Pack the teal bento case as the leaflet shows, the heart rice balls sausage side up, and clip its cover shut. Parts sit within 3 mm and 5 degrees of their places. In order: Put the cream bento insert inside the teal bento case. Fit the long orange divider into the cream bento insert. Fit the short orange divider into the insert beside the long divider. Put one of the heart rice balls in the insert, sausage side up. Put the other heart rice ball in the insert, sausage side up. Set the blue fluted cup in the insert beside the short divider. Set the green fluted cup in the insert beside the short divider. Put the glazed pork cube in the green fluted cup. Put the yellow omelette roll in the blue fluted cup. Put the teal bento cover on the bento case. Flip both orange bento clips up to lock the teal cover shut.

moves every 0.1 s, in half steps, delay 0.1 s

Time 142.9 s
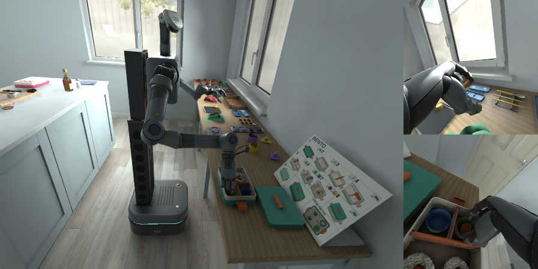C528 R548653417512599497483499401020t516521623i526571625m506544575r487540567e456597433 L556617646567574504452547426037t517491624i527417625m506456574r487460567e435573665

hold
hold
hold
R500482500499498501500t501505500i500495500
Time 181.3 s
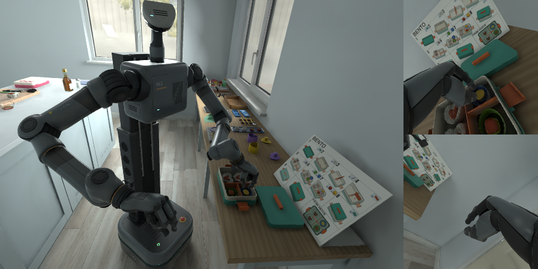C528 R488616334554575461580440495000t517535623i524558625m506544575r487540566e368584397 L566650418503600501401503487000t516465624i524443625m506456575r487460567e540603506

L457498497500498500500
L454500497500498500500
L454500497500498500500e488506489
L457500497500498500500
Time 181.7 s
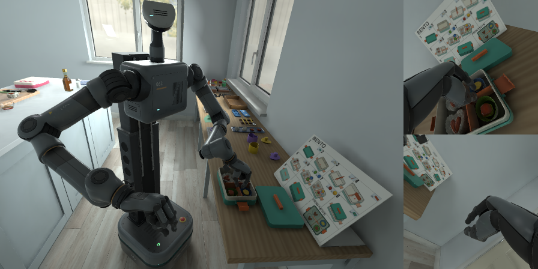C528 R488617334554575461580440495000t517535623i524558625m506544575r487540566e368584397 L558649418503600500401503486000t516465624i524443625m506456575r487460567e537606504

L462500498500498500500
L467500498
L480500498
hold
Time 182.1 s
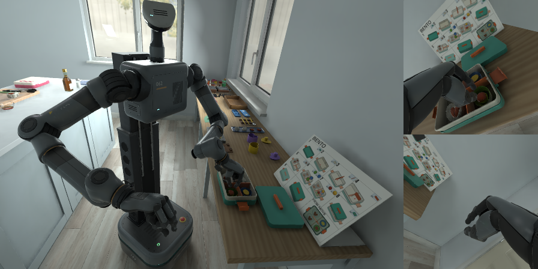C528 R488616334554575461580440495000t517535623i524558625m506544575r487540566e368584397 L549648417504600500401504484000t516465624i524443625m506456575r487460567e535607502

L499500501
hold
L500500500
hold
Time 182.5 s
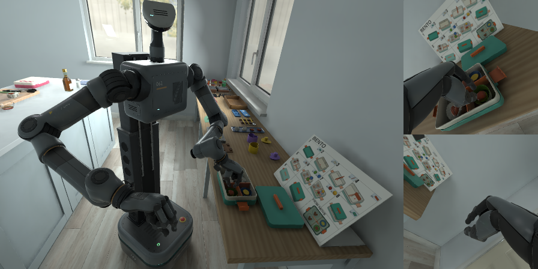C528 R488616334554575461580440495000t517535623i524558625m506544575r487540566e368584397 L548648417504600500401504484000t516465624i524443625m506456575r487460567e534607502

L500500500500498500500
L500500500500494500500
L500500500500490500500
L499500499500488500500
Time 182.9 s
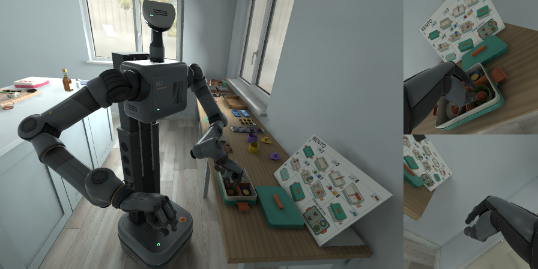C528 R488616334554575461580440495000t517535623i524558625m506544575r487540566e368584397 L548648417503600500402504481000t516465624i524443625m506456575r487460567e534607502

L500502500500488500500
L500512500
L500522500
L500528500
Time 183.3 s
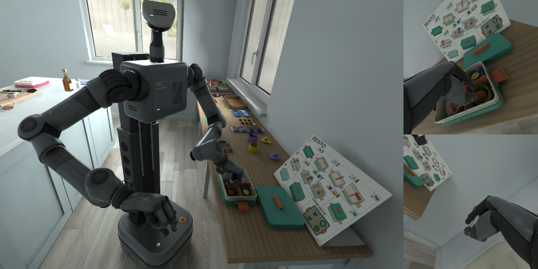C528 R488617334554575461580440495000t517535623i524558625m506544575r487540566e368584397 L548650417503600501403504475000t516465624i524443625m506456575r487460567e532608500

L500528500
L500524500
L500518500
L503510500
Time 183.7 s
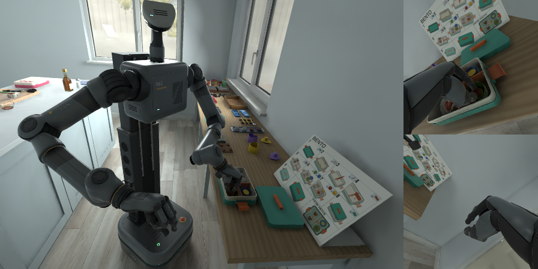C528 R488616334554575461580440495000t517535623i524558625m506544575r487540566e368584397 L548656417504600501403504475000t516465624i524443625m506456575r487460567e531609500

L504502498e507496498
L503494500t501500500
L501488501i500499500
L500484500
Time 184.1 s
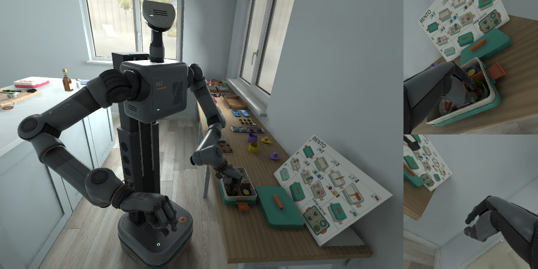C528 R488617334554575461580440495000t517535623i524558625m506544575r487540566e368584397 L549656417503600501403504475000t517465624i524443625m506456575r487460567e532609500

L500482500
L500486500
hold
hold
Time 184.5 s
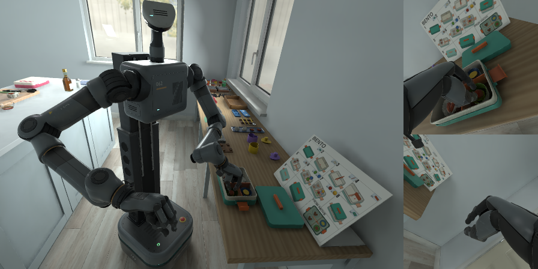C528 R488616334554575461580440495000t517535623i524558625m506544575r487540566e368584397 L549653417503600501403504475000t517465624i524442625m506456575r487460567e532608500

hold
L500484500
L500468500
L500462500
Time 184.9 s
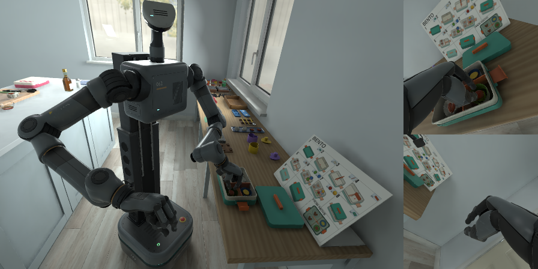C528 R488617334554575461580440495000t517535623i524558625m506544575r487540566e368584397 L549651417503600501403503475000t517465624i524442625m506456575r487460567e532608500

L500468500
L500482500
L500494500
hold
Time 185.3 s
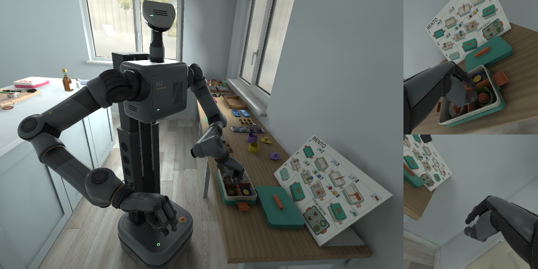C528 R488616334554575461580440495000t517535623i524558625m506544575r487540566e368584397 L549645416503600501403503475000t517465624i524442625m506456575r487460567e533608499

hold
hold
Lt499505501i501493502m500500504
Lt499518503i502477503m500494522
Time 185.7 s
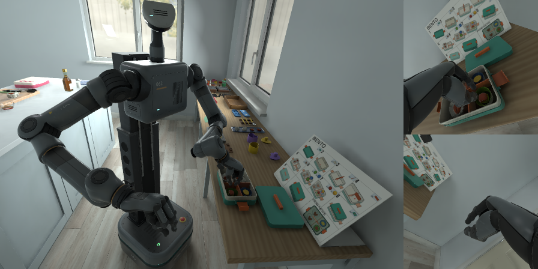C528 R488616334554575461580440495000t517535623i524558625m506544575r487540566e368584397 L549645416503600501403503475000t517465624i524442625m506456575r487460567e533608499

Lt500530502i503469502m500471543
Lt501534500i503467499m500448543
Lt501527497m500449526
Lt500520496i501487497m500467507
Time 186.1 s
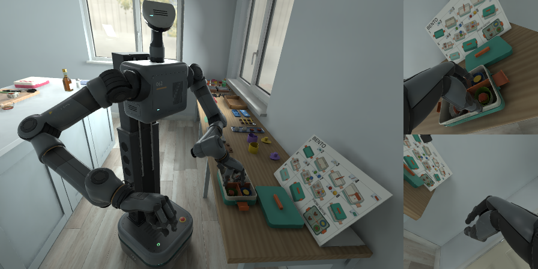C528 R488616334554575461580440495000t517535623i524558625m506544575r487540566e368584397 L549645416503600501403504475066t517497626i528407627m506420623r487460567e533608499

Lt500512497i501490497m500487500
Lt500507498i501493498m500490499
hold
hold
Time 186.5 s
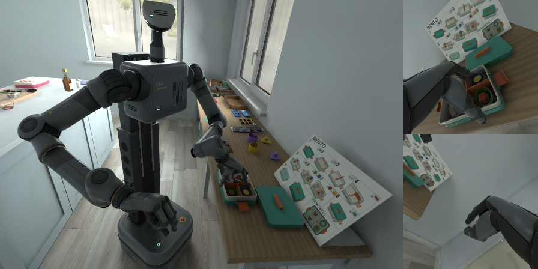C528 R488616334554575461580440495000t517535623i524558625m506544575r487540566e368584397 L549645416503600501403504475096t517512622i529394624m506396625r487460567e533608499

L515488498499502499500t500498500i499506501m500504500
L532478494494504498500t500493501i499511501m500510500e523486507
L546478490488508495500t500487501i499511500m500513500
L555486490484510491500t500484501i499512500m500512500
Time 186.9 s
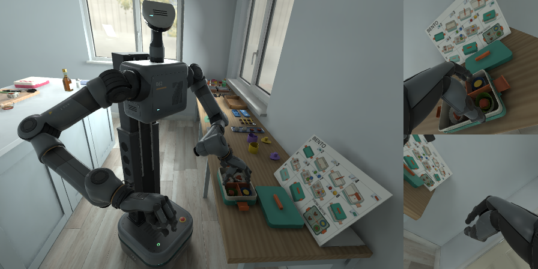C528 R488617334554574461580440495000t517535623i524558625m506544575r487540566e368584397 L553642415505600498403504477090t517508623i528403625m506400624r487460567e535606500

L557490489481510488500t500485500i499512500m500512500
L557494489479508487500t500486500i499513500m500512500
L557496489482508487500t500486500i499512500m500512500
L559498488485508490500t500494500i500505500m500511500e521484524
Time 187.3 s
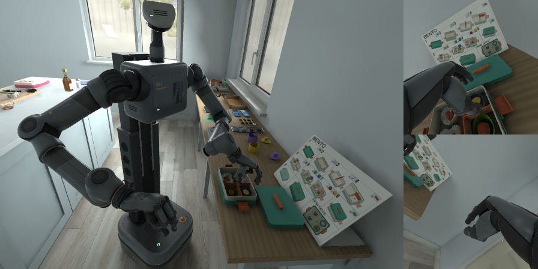C528 R488616334554574461580440496000t517535623i524558625m506544575r487540566e368584397 L566640412513598484402510483056t517490623i527418625m506415624r487460567e540604506

L559498488488510495500t500497500i500505500m500505500
L562500488491510498500t500498500m500504500
L562502488499510501500t500497500
L561502485503510505500t499500500i500501500m500501500r500500499
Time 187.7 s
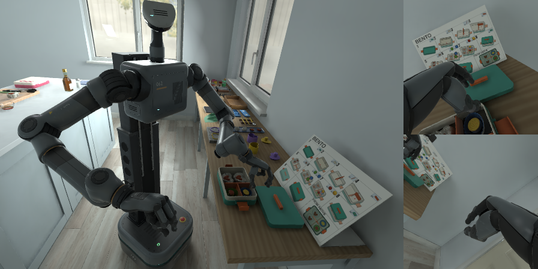C528 R488616334554575461580440496000t517535623i524558625m506544575r487540566e368584397 L579640410514596476401512489043t517484623i526424625m506424624r487460567e544600509

L560504484505510507500t499500500m500501500
L560508484505508510500t500499500e520474483
L560512486503508508500t500499500
L556516488502508504500r500500499
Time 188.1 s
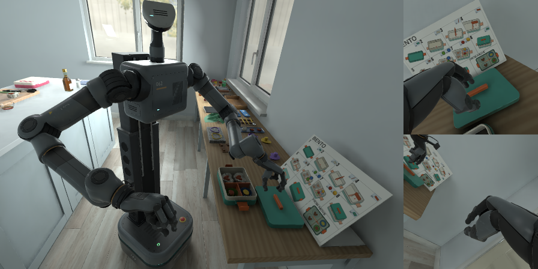C528 R488617334554575461580440495000t517535623i524558625m506544575r487540566e368584397 L592642406507597479400506496041t517483623i526425625m506425624r487460566e548596506

L542524492500508503500t500499500r500500501
L528526493r500500499
L513520498r500500501
L503508500499500499500
